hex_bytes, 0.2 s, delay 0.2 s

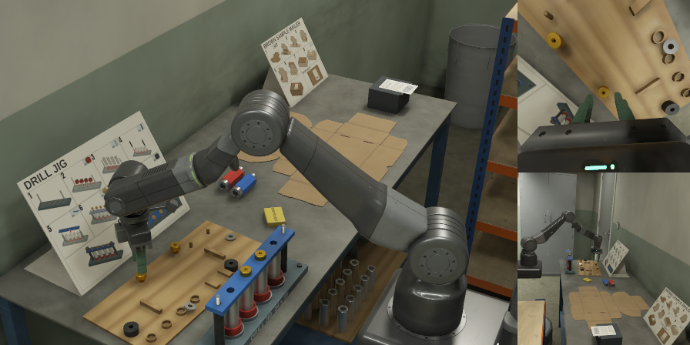R -281 1082 1347, 0 100 0, 37 0 -93, 40. Base. Camera 1147, 0 53 85, 100 0 0

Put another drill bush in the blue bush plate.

8027F58A8800800800A3B800800800
